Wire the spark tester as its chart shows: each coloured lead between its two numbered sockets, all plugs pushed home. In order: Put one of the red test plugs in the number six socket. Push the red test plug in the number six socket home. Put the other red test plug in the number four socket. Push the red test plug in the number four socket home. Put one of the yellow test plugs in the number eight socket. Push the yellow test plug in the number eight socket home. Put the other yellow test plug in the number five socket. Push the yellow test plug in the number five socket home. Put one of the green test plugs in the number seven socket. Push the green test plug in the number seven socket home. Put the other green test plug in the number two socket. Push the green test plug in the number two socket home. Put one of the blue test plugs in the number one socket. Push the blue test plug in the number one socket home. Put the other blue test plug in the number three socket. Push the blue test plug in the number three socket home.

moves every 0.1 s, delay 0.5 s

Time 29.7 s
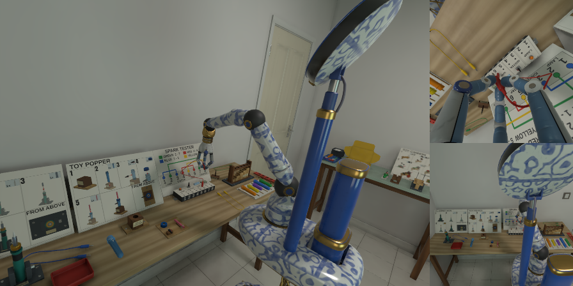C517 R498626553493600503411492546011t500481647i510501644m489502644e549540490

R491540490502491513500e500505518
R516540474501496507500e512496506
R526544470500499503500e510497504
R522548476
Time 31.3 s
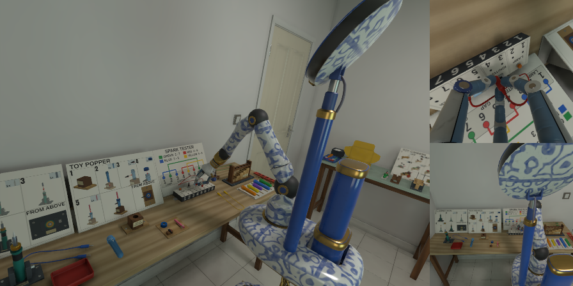C517 R490656555442581505419442505011t500481647i510501644m489502644e555543509

R498507502
R497504503
R497503503
R497503503
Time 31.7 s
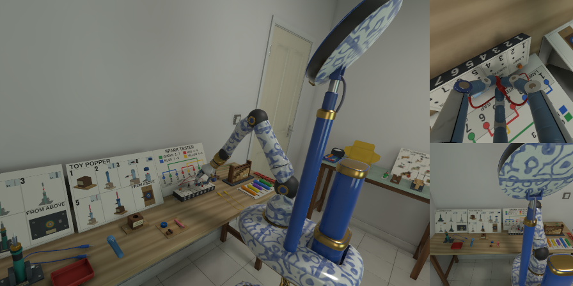C517 R490658555442581505419442505011t500481647i510501644m489502644e554544510

R498502502
R498502501
R499502499
hold
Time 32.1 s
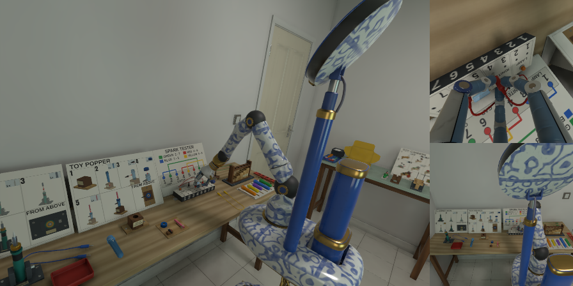C517 R489660556442581505419442505011t500481647i510501644m489502644e553545512

hold
hold
R499501500
R499502501
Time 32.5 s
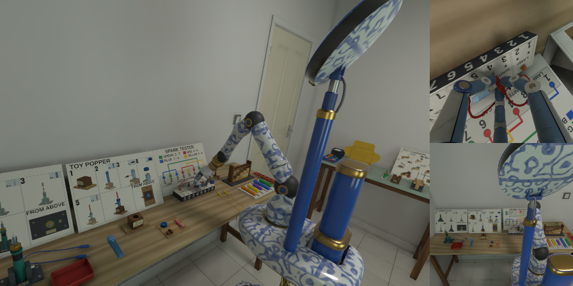C517 R488661557442581505419442505011t500481647i510502643m489503644e552546513

R499504501
R499504500
R499505500
hold
R500504500
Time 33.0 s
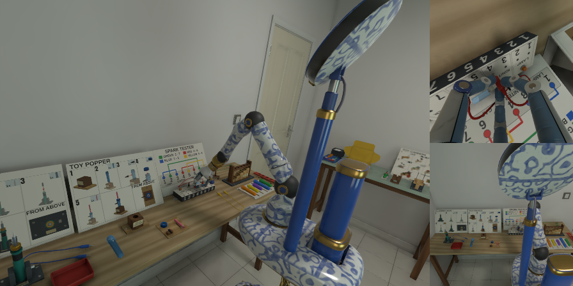C517 R488662557442581505419442505011t500481647i510502643m489503644e552546513

hold
hold
R499501500
Rt500503500i505507504m496505503
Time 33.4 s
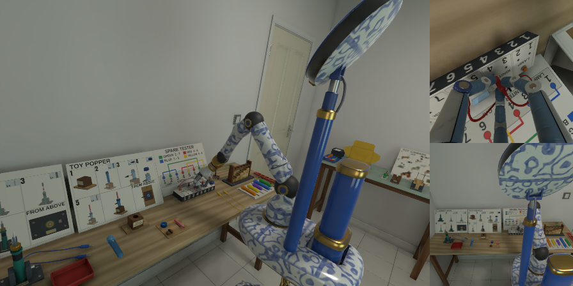C517 R488663557442581505419442505011t500481647i510502643m489503644e551547513

Ri505508504m495506503
Rt500503500i506508504m495507503
R497499500499500496500t500503499i503503501m497503501
R495497500499499492500i500499500m500501500
